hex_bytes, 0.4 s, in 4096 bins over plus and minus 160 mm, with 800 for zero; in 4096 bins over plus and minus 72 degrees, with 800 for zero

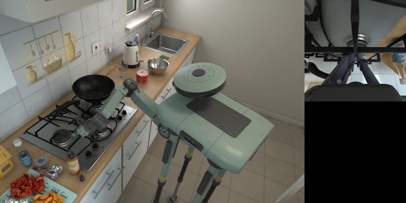R -351 921 783, -65 71 26, -37 0 -93, 5. Base. Camera 1934, 6 63 77, 100 -10 0

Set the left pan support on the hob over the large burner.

7458768F4805805801FF1800800800
